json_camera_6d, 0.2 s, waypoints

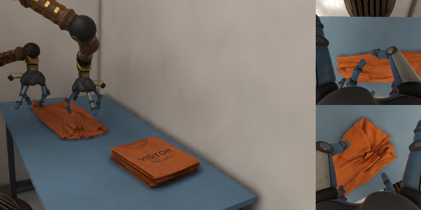R -410 20 1716, -7 95 29, -82 11 -56, 144, tips 0 -82 179, 146 0 157, 0 81 179, -146 0 157. L -672 -13 1676, -7 95 29, -98 -13 18, 30, tips 0 25 178, 146 0 158, 0 -25 179, -146 0 157. Base. Camera 1489, 7 -95 -30
{"right": {"position": [-0.410, 0.020, 1.716], "rotation": [0.569, 0.280, -0.773, -0.819, 0.114, -0.562], "gripper": 0.144, "thumb": [0.000, -0.082, 0.179], "index": [0.146, 0.000, 0.157], "middle": [0.000, 0.081, 0.179], "ring": [-0.146, 0.000, 0.157]}, "left": {"position": [-0.672, -0.013, 1.676], "rotation": [-0.205, 0.273, -0.940, -0.976, -0.130, 0.175], "gripper": 0.030, "thumb": [0.000, 0.025, 0.178], "index": [0.146, 0.000, 0.158], "middle": [0.000, -0.025, 0.179], "ring": [-0.146, 0.000, 0.157]}, "base": [0.000, 0.000, 0.000]}

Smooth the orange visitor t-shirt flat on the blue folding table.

{"right": {"position": [-0.391, 0.019, 1.719], "rotation": [0.562, 0.282, -0.778, -0.824, 0.110, -0.556], "gripper": 0.145, "thumb": [0.000, -0.082, 0.179], "index": [0.146, 0.000, 0.158], "middle": [0.000, 0.082, 0.179], "ring": [-0.146, 0.000, 0.157]}, "left": {"position": [-0.672, -0.013, 1.676], "rotation": [-0.205, 0.273, -0.940, -0.976, -0.130, 0.176], "gripper": 0.030, "thumb": [0.000, 0.025, 0.178], "index": [0.146, 0.000, 0.157], "middle": [0.000, -0.026, 0.179], "ring": [-0.146, 0.000, 0.157]}, "base": [0.000, 0.000, 0.000]}
